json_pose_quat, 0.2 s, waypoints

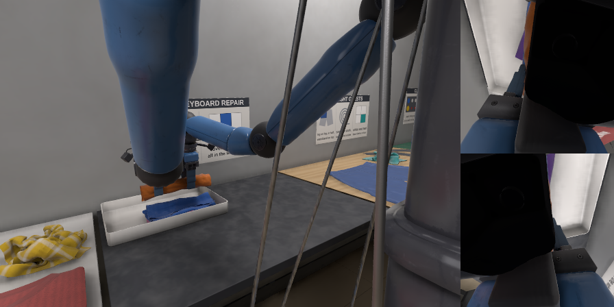R 645 -16 113, 11 0 -99, 99 -2 11, 48. L 647 99 113, 11 0 -99, -99 1 -11, 46. Base. Camera -171 290 388, 84 -51 -20, -52 -85 -4
{"right": {"position": [0.645, -0.016, 0.113], "rotation": [0.041, 0.711, 0.701, 0.039], "gripper": 0.048}, "left": {"position": [0.647, 0.099, 0.113], "rotation": [0.038, -0.702, 0.710, -0.038], "gripper": 0.046}, "base": [0.000, 0.000, 0.000]}

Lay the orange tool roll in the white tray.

{"right": {"position": [0.646, -0.016, 0.113], "gripper": 0.045}, "base": [0.009, 0.000, 0.000]}
